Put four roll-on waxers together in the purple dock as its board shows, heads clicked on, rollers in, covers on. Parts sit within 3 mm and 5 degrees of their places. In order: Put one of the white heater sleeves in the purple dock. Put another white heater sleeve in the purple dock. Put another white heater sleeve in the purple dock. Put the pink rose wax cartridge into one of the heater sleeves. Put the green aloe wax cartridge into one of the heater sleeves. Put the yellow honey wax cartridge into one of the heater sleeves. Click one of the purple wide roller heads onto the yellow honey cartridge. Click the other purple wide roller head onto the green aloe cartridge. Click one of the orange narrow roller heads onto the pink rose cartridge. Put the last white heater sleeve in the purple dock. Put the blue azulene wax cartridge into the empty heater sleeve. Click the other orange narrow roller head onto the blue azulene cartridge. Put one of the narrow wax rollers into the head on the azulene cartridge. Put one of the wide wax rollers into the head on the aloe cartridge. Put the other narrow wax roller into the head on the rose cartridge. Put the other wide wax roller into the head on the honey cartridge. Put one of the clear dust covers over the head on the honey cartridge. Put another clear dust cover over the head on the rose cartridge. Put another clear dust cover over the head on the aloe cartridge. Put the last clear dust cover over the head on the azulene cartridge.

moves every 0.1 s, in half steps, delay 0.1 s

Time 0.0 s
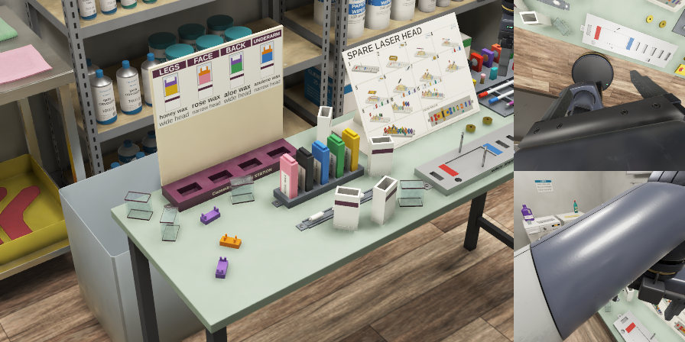C536 R644719654500600500537500593110e688678585

hold
B501502499
B504506495
B509513491
B513520486
B517526482
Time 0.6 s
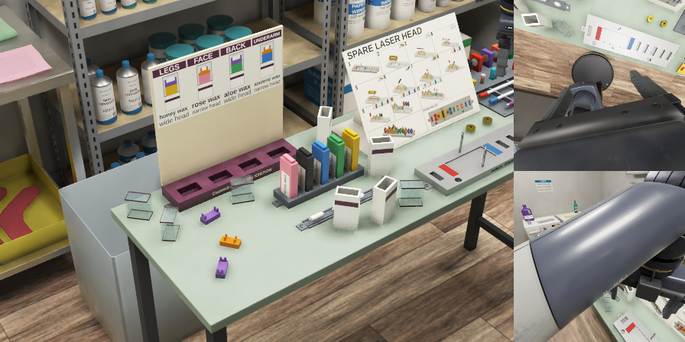C536 R642719653500600500539500592110e685678584

B521531478
B525537474
B529542471
B531545468
B534549465
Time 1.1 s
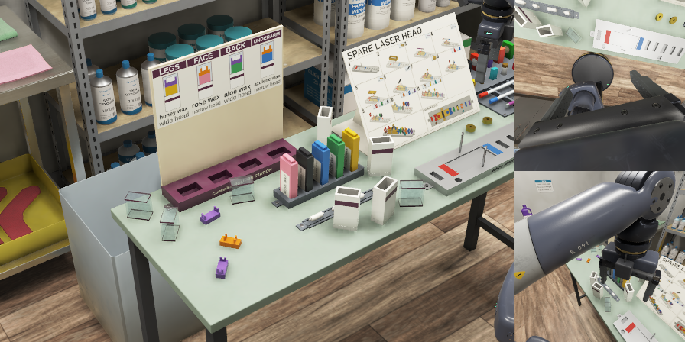C536 R629719646500600500548500588110e667678574

B537553462
B538555461
R498500500 B539555460
B540557459
B541558459
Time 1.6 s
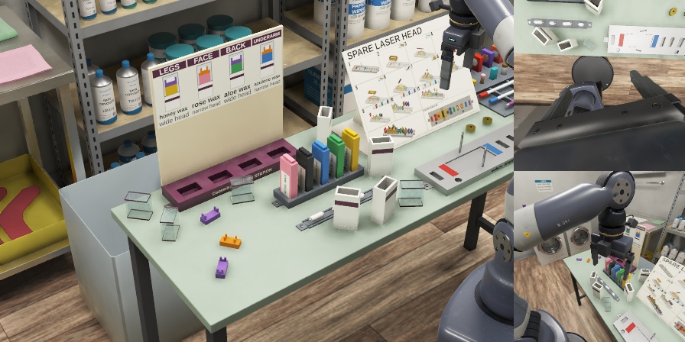C536 R610719638500600500560500580110e637678561

B541558459
B540556459
B538554461
B536553462
B533549465
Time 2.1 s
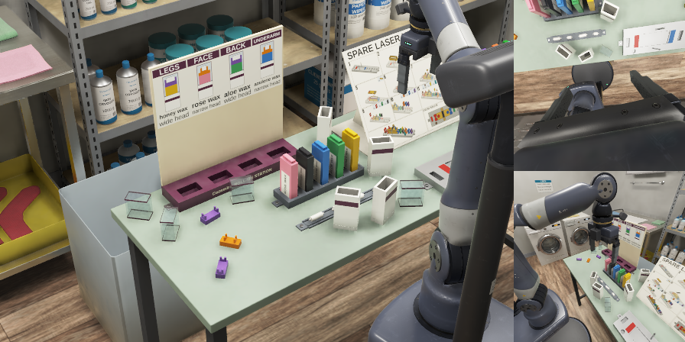C536 R587719632500600500572500570110e603678552

B531545468
B528541471
B525536474
B521531478
B517525482
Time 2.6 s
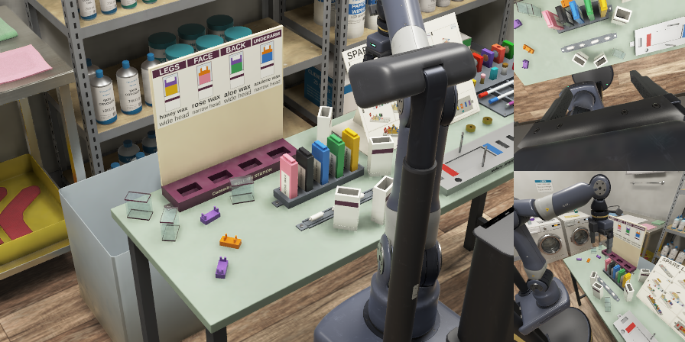C536 R571719631500600500579500561110e576678549

B513519487
B509513491
B504507495
hold
hold
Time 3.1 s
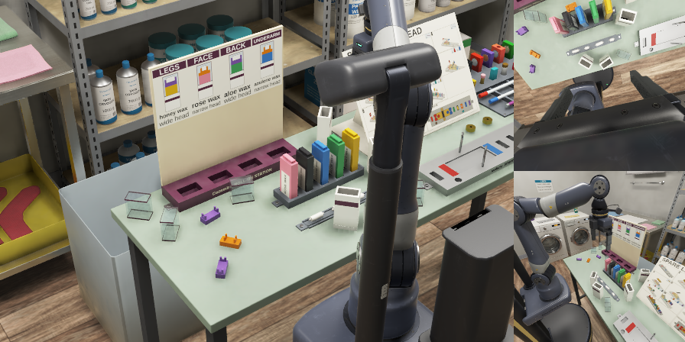C536 R565719631500600500582500558110e565678549

hold
hold
hold
R500494500
R500480500e500482500
R500464500e500464500
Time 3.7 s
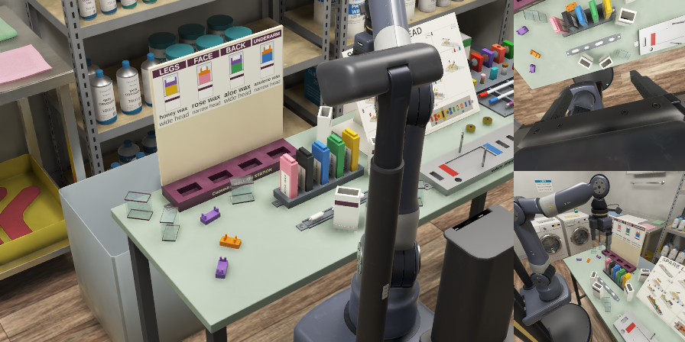C536 R565718630500600500582500558110e565678549

R502452500e500456500
R502452500e500458502
R500454500e500458502
R500464500e500460500
R500480500e500466496
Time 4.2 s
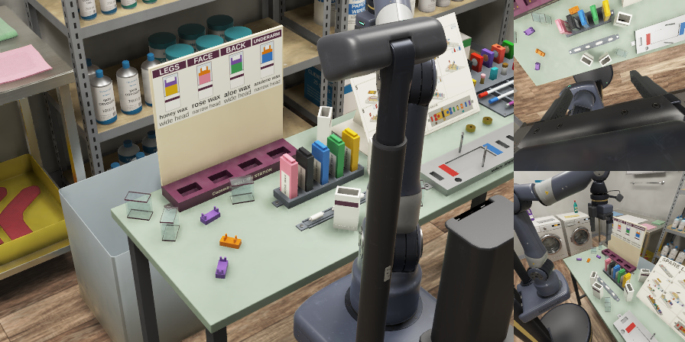C536 R565705631500600500582500558110e565668549

hold
hold
hold
hold
R502500500500500500470
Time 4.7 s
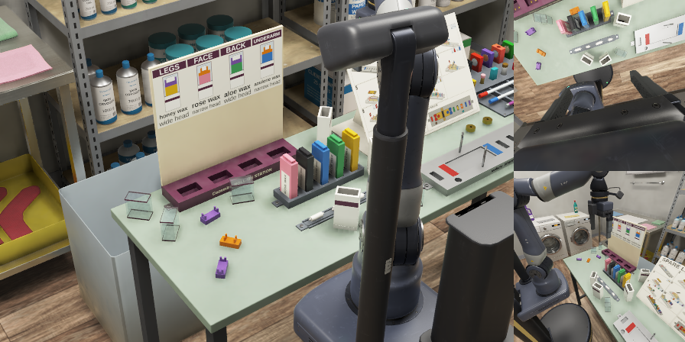C536 R565704631500600500582500558110e565663549

R504516498500498500500
R506536497502496502500
R510564497504492504500
R511590495504488504500
R513604492506486503500
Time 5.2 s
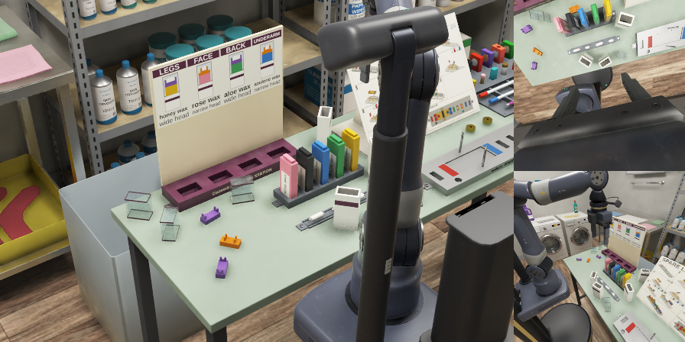C536 R567715630498600502579500562080e565663546

R515606494507486505500
R515606494507486505500
R515608494507488505500
R515606492505488506500
R515606492505486506500
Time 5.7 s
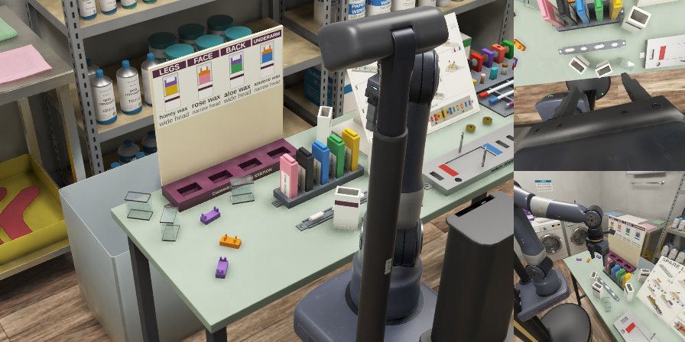C536 R571745628493600507570500571080e565663544

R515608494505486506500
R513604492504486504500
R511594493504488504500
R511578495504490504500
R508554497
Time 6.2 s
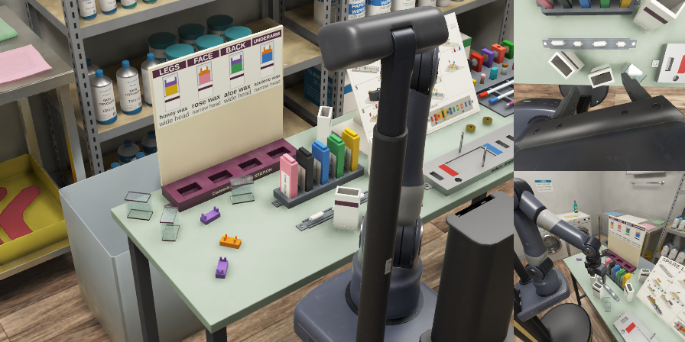C536 R574773626487599509561500579080e567664554

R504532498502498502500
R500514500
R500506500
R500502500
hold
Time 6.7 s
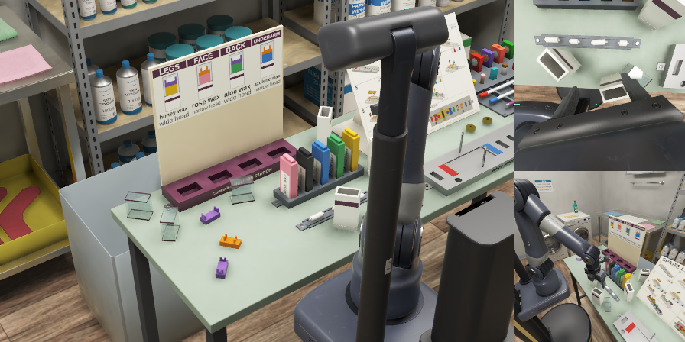C536 R575779626486598510559500581080e569665560

hold
R514498498
R530498499
R540500499
R542502499
R530506499
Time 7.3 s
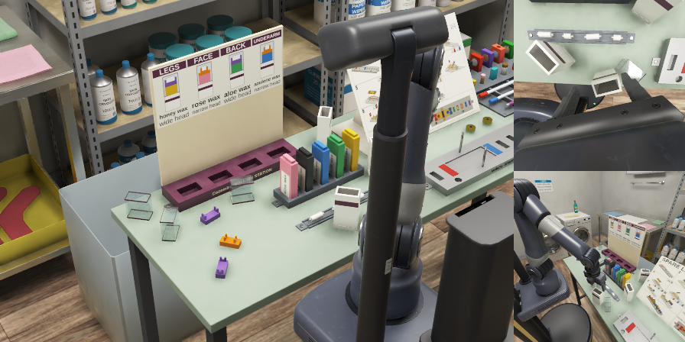C536 R582779626486598510559500581080e570665561

R514510500
R502508502
R500506500
hold
hold
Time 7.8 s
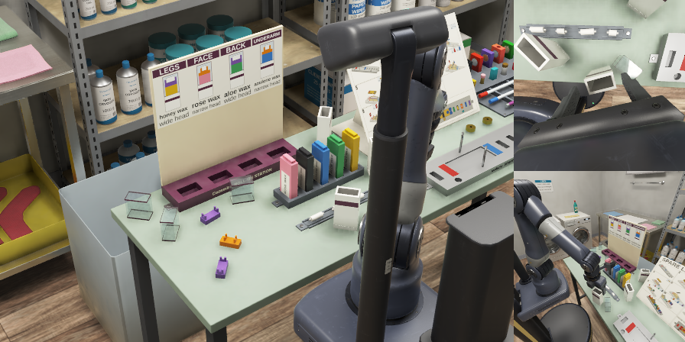C536 R585781626486598510559500581080e572665563

hold
R500512500500502500500
R502524500
R502534500
R500540498500500500483
R500534498
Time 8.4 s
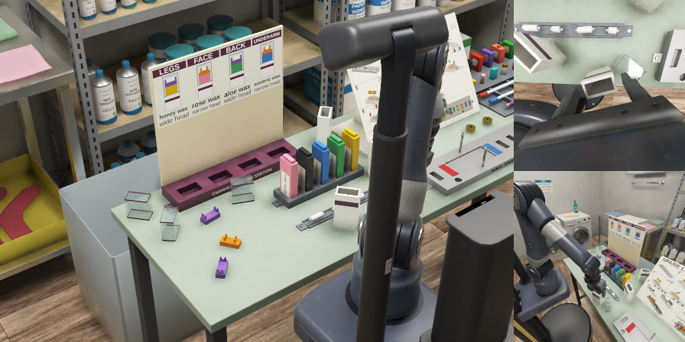C536 R585787626486598510560500580079e573666567

R500522500
R500510500
R500504500
hold
R500500500500500500487
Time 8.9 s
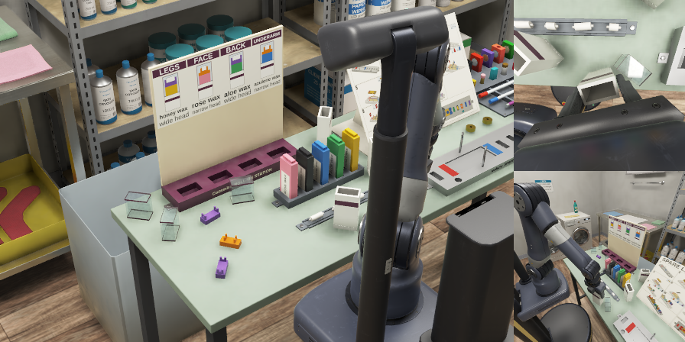C536 R585792626486598510560500580063e575668571

hold
hold
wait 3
R500482500500500500490
R498462500
R492434503502504500500
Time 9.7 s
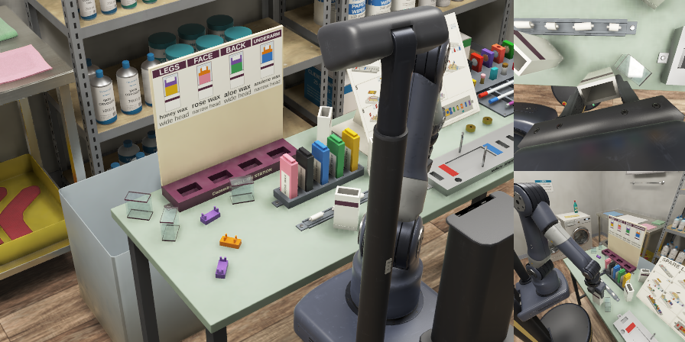C536 R585790626486598510560500580058e575668570

R483410506502506500500
R463406512502508502500
R442414523502508502500
R423432529502506502500
R411450532502506502500
